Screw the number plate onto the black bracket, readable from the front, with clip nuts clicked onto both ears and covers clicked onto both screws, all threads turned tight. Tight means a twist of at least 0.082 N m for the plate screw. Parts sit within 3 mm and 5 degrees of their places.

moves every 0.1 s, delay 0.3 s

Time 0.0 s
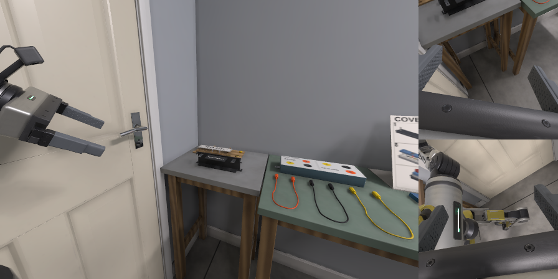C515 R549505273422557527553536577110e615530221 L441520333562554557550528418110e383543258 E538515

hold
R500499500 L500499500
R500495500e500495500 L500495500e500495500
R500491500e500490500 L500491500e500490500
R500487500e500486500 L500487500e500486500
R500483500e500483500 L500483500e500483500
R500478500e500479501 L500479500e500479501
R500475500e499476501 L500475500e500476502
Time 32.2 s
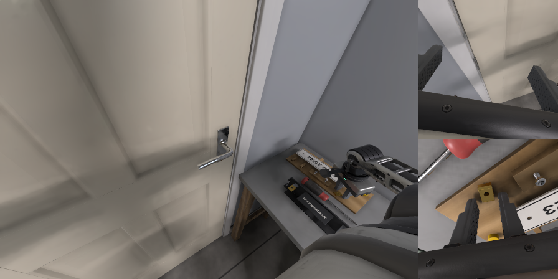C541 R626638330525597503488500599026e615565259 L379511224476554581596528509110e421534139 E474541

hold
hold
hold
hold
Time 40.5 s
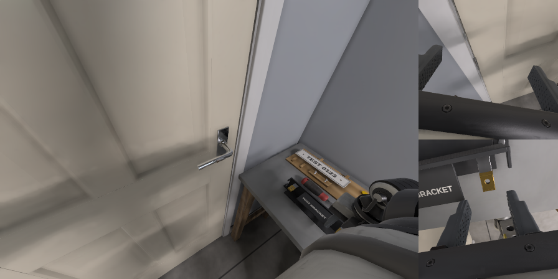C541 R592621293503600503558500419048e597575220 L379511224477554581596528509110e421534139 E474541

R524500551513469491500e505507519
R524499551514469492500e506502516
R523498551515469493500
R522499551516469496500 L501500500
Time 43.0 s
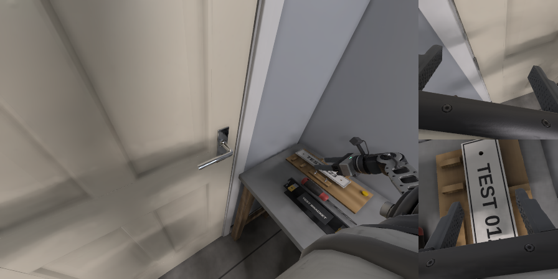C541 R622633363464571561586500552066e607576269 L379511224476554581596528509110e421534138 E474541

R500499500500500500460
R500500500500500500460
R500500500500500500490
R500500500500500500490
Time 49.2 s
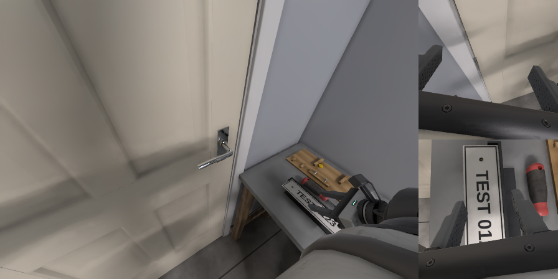C541 R588618316469577556572480567027e593578218 L379511224477554581596528509110e421534139 E474541

R526507523490469486500
R527508523491469485500
R528510524493469483500
R528511524496469482500
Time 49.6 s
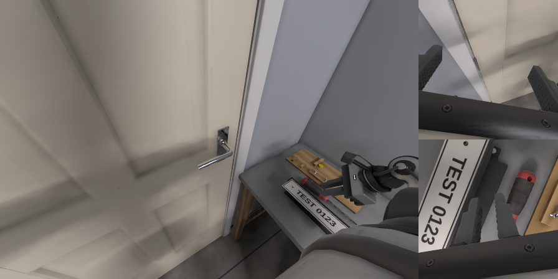C541 R598621326465591523531488594018e612569244 L379511224477554581596528509110e421534139 E474541

R527511523498471483500
R525510522499473485500
R520508518501479488500
R513506513502485491500
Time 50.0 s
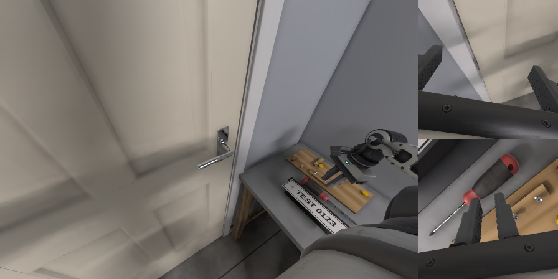C541 R610625336483599502482495598018e618558266 L379511224477554581596528509110e421534138 E474541

R506503506501492495500
R502500502
hold
R500500500
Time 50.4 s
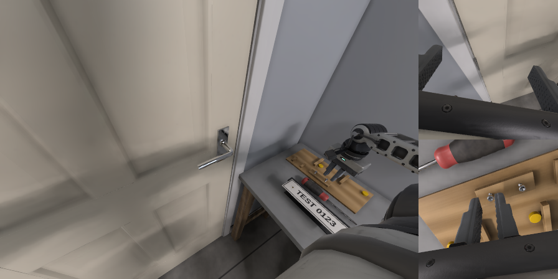C541 R618629343500600500455500589018e618554274 L379511224476554581596528509110e421534139 E474541

R500501500
R499506500
R499511499
R500512499
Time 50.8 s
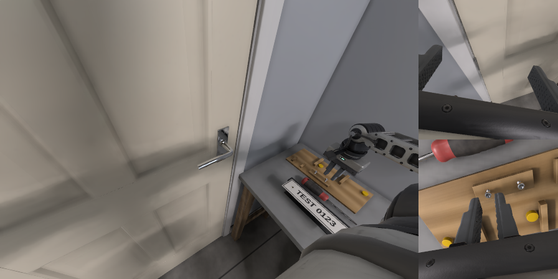C541 R618629343500600500454500589018e618554274 L379511224476554581596528509110e421534139 E474541

R500510500
hold
hold
R500500500
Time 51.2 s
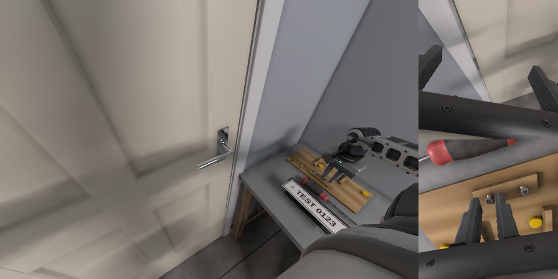C541 R618633343500600500454500589018e617555275 L379511224476554581596528509110e421534139 E474541

R500501500500500500482
hold
hold
hold
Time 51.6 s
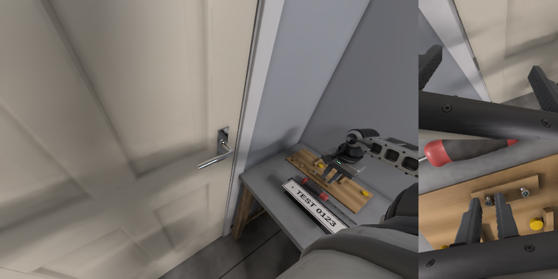C541 R618634343500600500454500589016e617555275 L379511224476554581596528509110e421534139 E474541

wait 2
R500491500
R499483498
R494479488500496500500
R489477476500490500500e503508469
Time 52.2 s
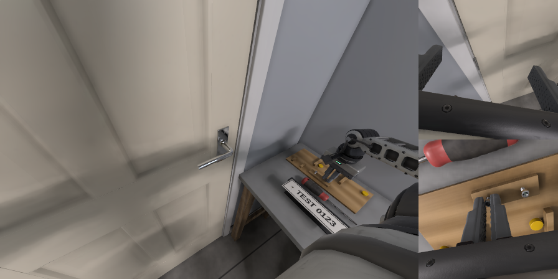C541 R618632343500600500454500589008e617555274 L379511224476554581596528509110e421534138 E474541

R485474466500486500500e498520459
R483473460500484500500e494523456
R482476456499482500500e490522456
R480482453499482500500e490514456
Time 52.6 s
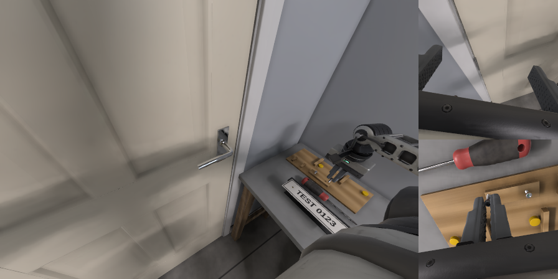C541 R614622334500600501444499583008e618558262 L379511224476554581596528509110e421534139 E474541

R478492451499482500500e489507454
R478501450499482501500e483510453
R479508453499483501500e479511455
R481512458499485500500e475512458
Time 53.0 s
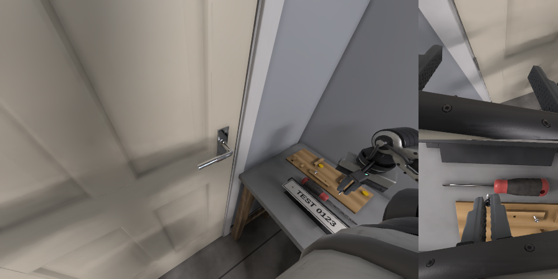C541 R606614314501600501424500565008e614564242 L379511224476554581596528509110e421533139 E474541

R484511467500488500500e478507467
R489508477500491501500e486500477
R495504488
hold
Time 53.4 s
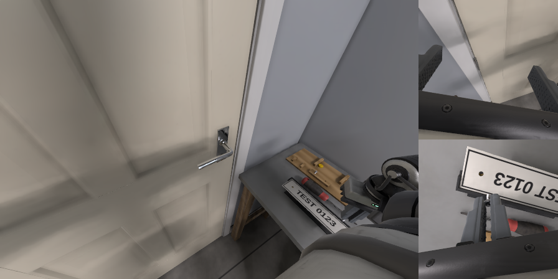C541 R598618296500600501411500546008e604569224 L379511224476554581596528509110e421533139 E474541

hold
hold
hold
R500504500
R501507500
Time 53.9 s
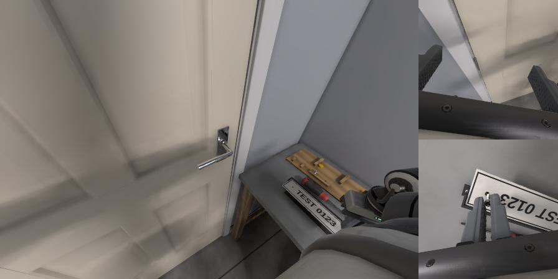C541 R596619293500600500410499543008e603568221 L379511224476554581596528509110e421533139 E474541

R501508500
R500507500
hold
hold
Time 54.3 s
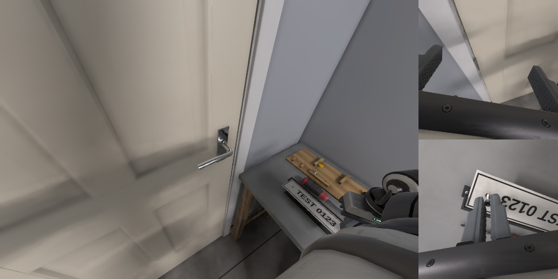C541 R597621293500600500410499543008e602568221 L379511224476554581596528509110e421533139 E474541

hold
R500502500
R499504500
R499505500
R500504500500503500500
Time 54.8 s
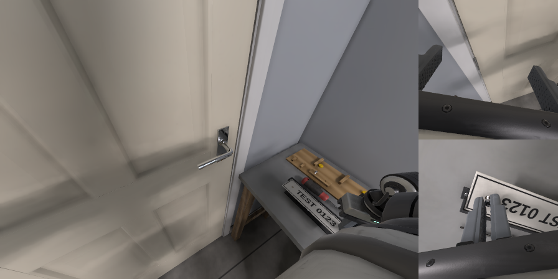C541 R597622293500600500410499543008e602569221 L379511224476554581596528509110e421533139 E474541

R499503500500522500500e490513500
R500501500500542500500
R500501500500552500500e476528502
R499501500500554500500
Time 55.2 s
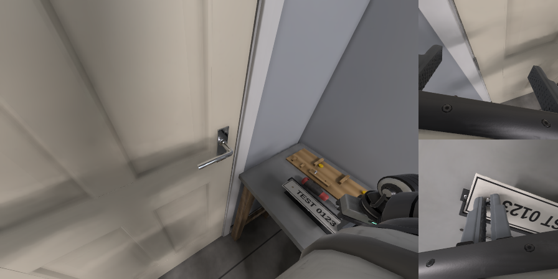C541 R597624293500600500412500548008e600571221 L379511224476554581596528509110e420533139 E474541

R499501500500555500500e482518503
R499501500500555500500e491509502
R500501500500554500500e497503500
R500501500500554500500e501500499
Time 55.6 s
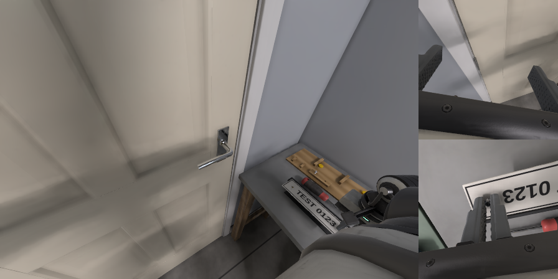C541 R597624293500600500470500595008e592581222 L379511224476554581596528509110e421534139 E474541

R500501500500554500500e498502500
R499501500500554500500e498502500
R499501500500554500500e500499499
R499501500500554500500e502498499
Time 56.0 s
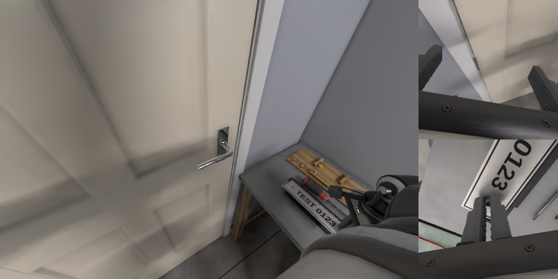C541 R597624293500600500549500587008e591582222 L379511224476554581596528509110e421534139 E474541

R500501500500554500500e500500499
R500501500500554500500e498502500
R499500500500554499500e499500500
R499500500500554499500e501499499
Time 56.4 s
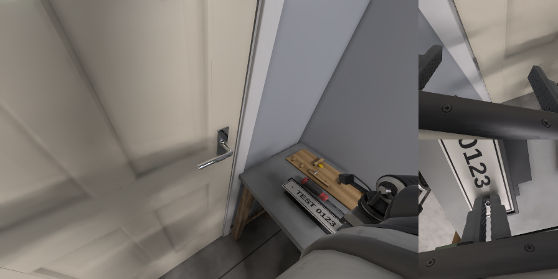C541 R597624293500600500597500525008e591582222 L379511224476554581596528509110e421534139 E474541

R499500500500554500500e500501500
R499500500500554500500e500501500
R499500500500553500500e501499499
R499500500500553500500e502497499
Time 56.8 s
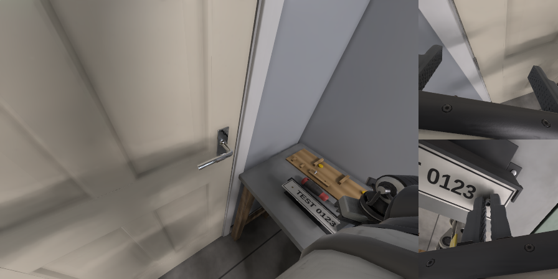C541 R597624293500600500585500447008e591582222 L379511224476554581596528509110e421534139 E474541

R499500500500554500500e498502500
R499500500500554500500e498502500
R499500500500554500500e500500499
R499500500501554500500e502498498
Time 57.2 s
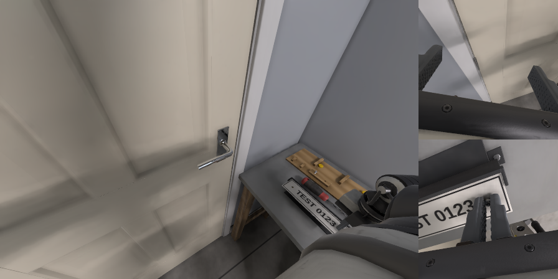C541 R597625293500600499520499402008e590582222 L379511224477554581596528509110e421534138 E474541

R499500500501554500500e500500499
R499500500500550500510
R499500500500531500507
R499500500500511500500
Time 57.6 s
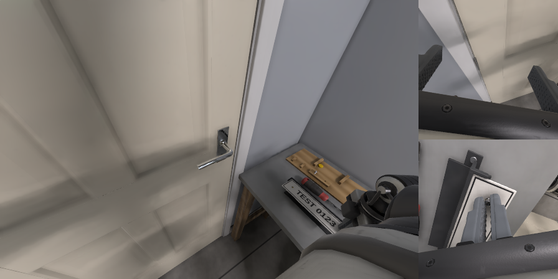C541 R597624293500600500443500418008e591582222 L379511224476554581596528509110e420534139 E474541

hold
R500500500500496501500
R500500500500477501500
R501500500500456500500
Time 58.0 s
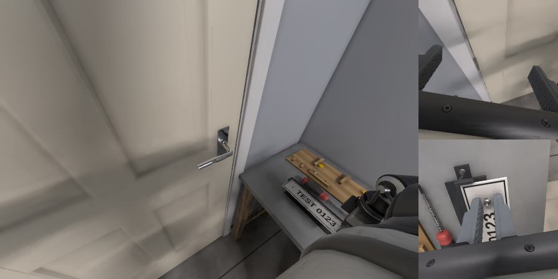C541 R596624293500600500416500445015e588585223 L379511224476554581596528509110e421533139 E474541

R500500500500446500500
R500500500500445500500
R500500500500445500500e516480498
R500500500500445500500e507491499
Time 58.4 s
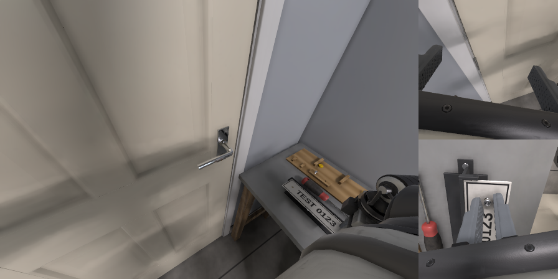C541 R597624292500600500448500415015e595578221 L379511224476554581596528509110e421533139 E474541

R500500500500445501500e500499499
R500499500500445501500e500499500
R500500500500445500500e500500500
R500500500500445500500e500500499
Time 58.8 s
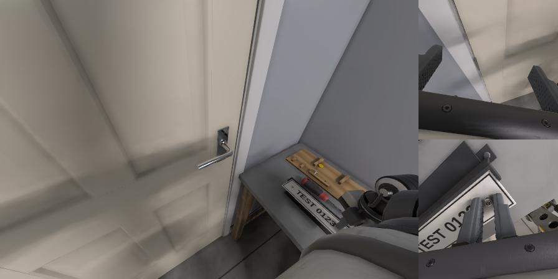C541 R596625292500600500528499404015e600572221 L379511224476554581596528509110e421533139 E474541

R500500500500445500500e500500499
R500500500500445500500e499501499
R500500500500445500500e500500500
R500500500500445500500e499501500
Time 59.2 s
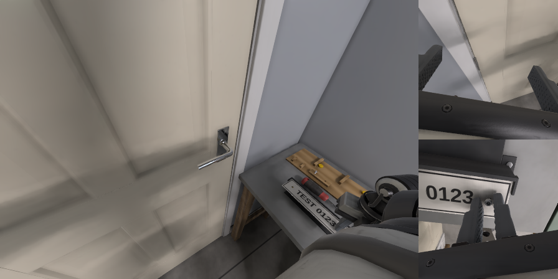C541 R596624292500600500589500455015e600572221 L379511224476554581596528509110e421534139 E474541

R500500500500444500500e501499500
R500500500500445501500e500500500
R500500500500445500500e500499500
R500500500500445500500e500499500
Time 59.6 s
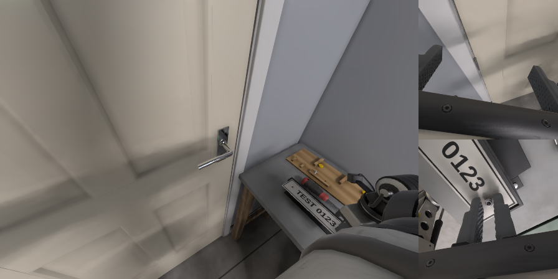C541 R596624292500600500593500536015e600572220 L379511224476554581596528509110e421534139 E474541

R500500500500445500500e499501500
R500500500500445500500e499501501
R500500500500444500500e498502501
R500500500500444500500e501499501
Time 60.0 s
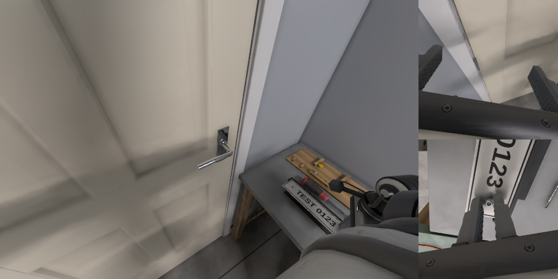C541 R596624292500600500537500593015e600572220 L379511224477554581596528509110e421534139 E474541

R500500500500445500500e501499501
R500500500499445500500e502499501
R500500500499445500500e503497501
R500500500500449500500e506492501
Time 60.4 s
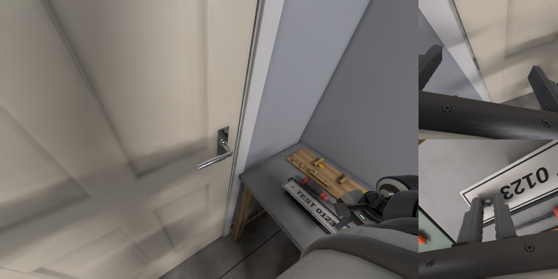C541 R596624292500600501456500590015e600572220 L379511224476554581596528509110e421533139 E474541

R500500500500468500500
R500500500500488500500
hold
R500500500500500500485
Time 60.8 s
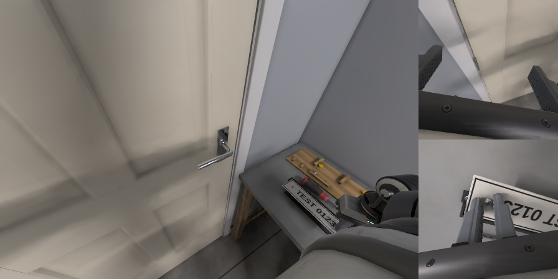C541 R596624293500600500406500535015e602569221 L379511224477554581596528509110e421534139 E474541

hold
hold
hold
hold
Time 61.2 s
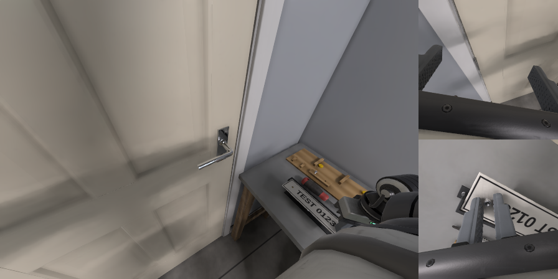C541 R597624293500600500405500530008e602569221 L379511224476554581596528509110e421533139 E474541

hold
R499500500500523501500e489514500
R499500500500546500500
R499500500500555500500e475529502
R499500500500556500500
R499500500501556500500e482519503
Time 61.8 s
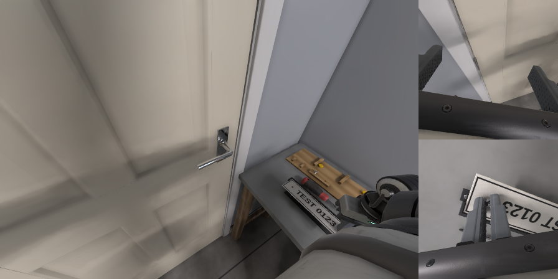C541 R597624293500600500420500560008e598574221 L379511224476554581596528509110e420534139 E474541

R499500500501556500500e492508501
R499500500500555501500e496504501
R499500500501555501500e498501500
R499500500501555500500e500499499
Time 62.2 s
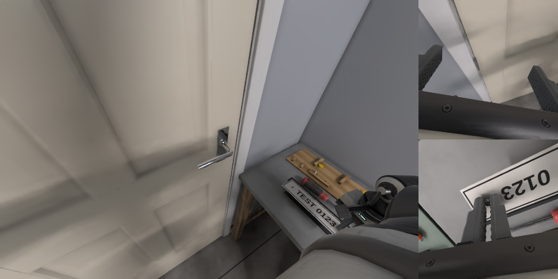C541 R597624293501600500490500600008e591582222 L379511224476554581596528509110e421534139 E474541

R499500500500555500500e502498499
R499500500500555500500e502498500
R499500500500556500500e502498499
R499500500500555500500e498502500
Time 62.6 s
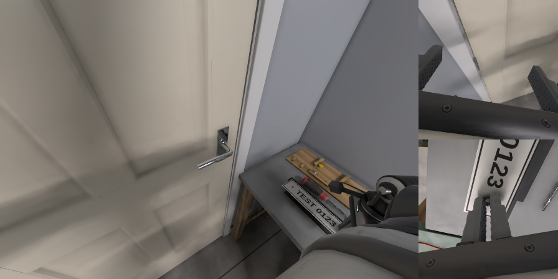C541 R597625293500600500567500575008e591582222 L379511224476554581596528509110e421534139 E474541

R499500500500555500500e497503501
R499500500500555500500e499501500
R499500500500555500500e501499499
R499500500500555500500e502498499
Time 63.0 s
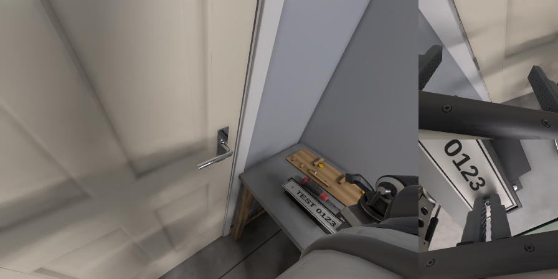C541 R596625293500600500600500501008e590582222 L379511224476554581596528509110e421534139 E474541

R499500500500555500500e500500500
R499500500500555500500e498502500
R499500500500556500500e499501500
R499500500500556500500e501499500
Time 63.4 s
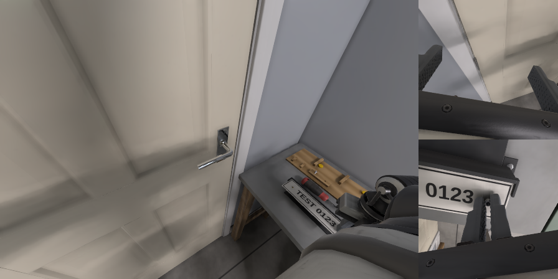C541 R596625293500600500568500427008e591582222 L379511224476554581596528509110e421534139 E474541

R499500500500555500500e502498499
R499500500500555500500e502499500
R499500500500555500500e499501500
R499500500500555500500e498501500
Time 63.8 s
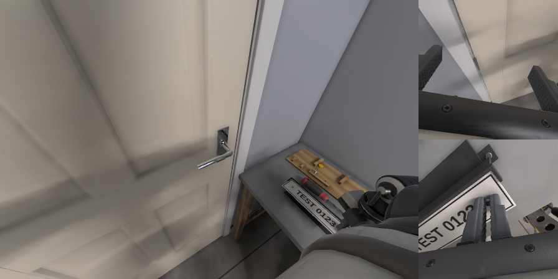C541 R596625293500600500492500400008e591582222 L379511224476554581596528509110e421534139 E474541

R499500500500551500510e495505501
R499500500500532500507
R500500500500512500500
hold
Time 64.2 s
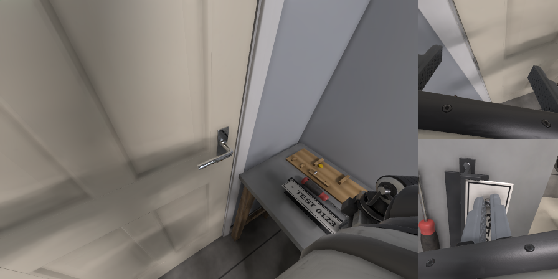C541 R596625293500600500423500437016e590583222 L379511224476554581596528509110e421534138 E474541

R501500500500496500500
R500500500500476500500
R500500500500456500500
R500500500500447500500
